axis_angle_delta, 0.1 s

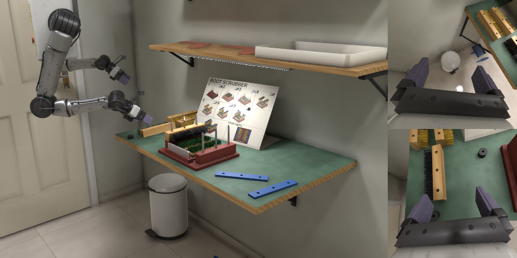R 340 -248 109, 72 21 -66, 32 -95 4, 91. L 397 288 205, 72 -26 -64, -35 -94 0, 92. Base. Camera -114 -1994 638, 36 88 -31, 92 -39 -3

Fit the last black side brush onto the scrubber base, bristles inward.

right position: 0.1 4.5 -1.2; rotation: -0.41 0.28 0.87 1.1
left position: 0.0 0.0 0.0
base: 0.0 0.0 0.0
